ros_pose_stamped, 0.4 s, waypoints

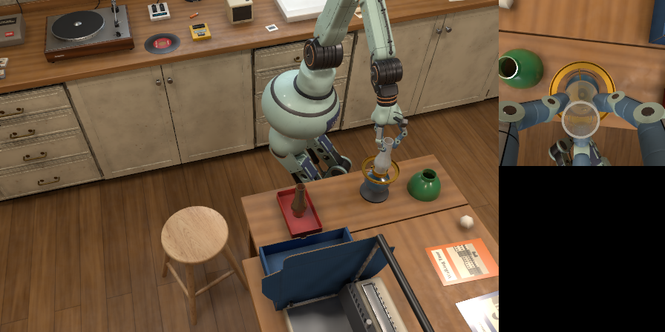R 321 -303 1027, 25 -22 -94, -92 -35 -17, 28, tips 0 -23 146, 18 11 146, -20 11 146. Base. Camera 459 -1423 2130, -34 57 -75, 88 48 -3
pose: {position: {x: 0.3212, y: -0.3026, z: 1.0265}, orientation: {x: 0.804, y: -0.570, z: 0.168, w: 0.015}}
gripper: {position: 0.0284}
thumb: {thumb_x: 0.0000, thumb_y: -0.0230, thumb_z: 0.1458}
index: {index_x: 0.0181, index_y: 0.0107, index_z: 0.1459}
middle: {middle_x: -0.0198, middle_y: 0.0111, middle_z: 0.1458}
base: {forward: 0.0000, left: 0.0000, turn_left: 0.000}

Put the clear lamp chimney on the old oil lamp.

pose: {position: {x: 0.3205, y: -0.3012, z: 1.0404}, orientation: {x: 0.804, y: -0.569, z: 0.174, w: 0.018}}
gripper: {position: 0.0485}
thumb: {thumb_x: 0.0000, thumb_y: -0.0349, thumb_z: 0.1461}
index: {index_x: 0.0304, index_y: 0.0175, index_z: 0.1465}
middle: {middle_x: -0.0301, middle_y: 0.0168, middle_z: 0.1463}
base: {forward: 0.0005, left: -0.0001, turn_left: -0.001}
